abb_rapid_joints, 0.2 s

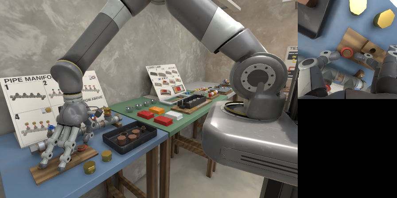R joints 0 41 25 102 -37 50 -79, 582 184 876, 0 0 -100, -23 97 0, 39, tips 0 -32 158, 30 122 160, 0 30 161, -30 125 157. Torso joints 758. Base. Camera 119 510 1199, 45 -85 -27, -88 -47 -1
MoveAbsJ [-0.2,40.5,25.0,101.6,-36.8,50.5,-79.1], vmax, fine, tool0;
g_MoveTo 38.6;
Set_thumb [0.0,-32.2,157.8];
Set_index [30.3,121.7,159.7];
Set_middle [0.0,29.7,160.5];
Set_ring [-30.3,124.8,156.6];
Set_torso [757.9];
Set_base [0.0,0.0,0.0];

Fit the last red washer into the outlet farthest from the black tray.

MoveAbsJ [-0.2,41.0,24.7,101.8,-36.9,49.5,-78.6], vmax, fine, tool0;
g_MoveTo 38.9;
Set_thumb [0.0,-32.4,157.7];
Set_index [30.3,125.9,155.6];
Set_middle [0.0,29.8,160.5];
Set_ring [-30.3,124.9,156.6];
Set_base [0.1,0.0,0.0];
